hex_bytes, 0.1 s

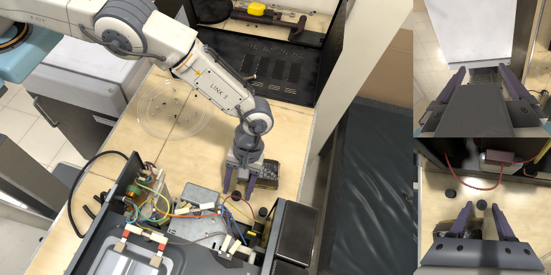R 63 709 266, -11 94 -32, -95 0 32, 47. L -493 444 878, 0 100 0, 94 0 -34, 80. Camera 732, -2 85 52, 100 2 0

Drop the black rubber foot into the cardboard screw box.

8007FD808800800800699800800800800800800000
